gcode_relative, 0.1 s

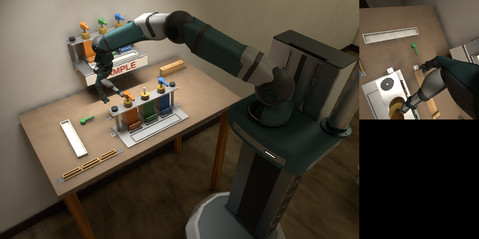R 349 -554 978, -25 51 -82, 36 -74 -57, 96, tips 15 -13 123, 21 106 124, 4 106 125. Base. Camera 709 362 1720, -46 -58 -67, -79 61 2

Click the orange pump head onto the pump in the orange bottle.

G91 G1 X-1.2 Y2.0 Z-5.1
